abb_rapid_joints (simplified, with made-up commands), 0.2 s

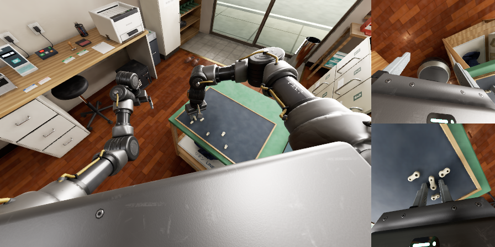R joints 80 18 -108 86 -68 -8 147, 523 -152 21, 0 0 -100, -19 98 0, 29. L joints 38 -10 0 74 -20 -113 24, 614 154 70, 0 0 -100, 0 -100 0, 110. Torso joints 762. Base. Camera 116 -13 661, 50 -10 -86, -20 -98 0
T_ROB_R: MoveAbsJ [80.3,17.9,-107.9,85.6,-68.4,-7.8,146.9], v10, fine, tool0;
T_ROB_R: g_MoveTo 28.8;
T_ROB_L: MoveAbsJ [37.6,-9.6,0.5,74.1,-20.2,-113.4,24.2], v10, fine, tool0;
T_ROB_L: g_MoveTo 110.0;
Set_torso [761.5];
Set_base [0.0,0.0,0.0];

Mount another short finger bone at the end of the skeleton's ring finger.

T_ROB_R: MoveAbsJ [80.3,17.9,-107.9,85.5,-68.4,-7.7,146.9], v10, fine, tool0;
T_ROB_R: g_MoveTo 0.0;
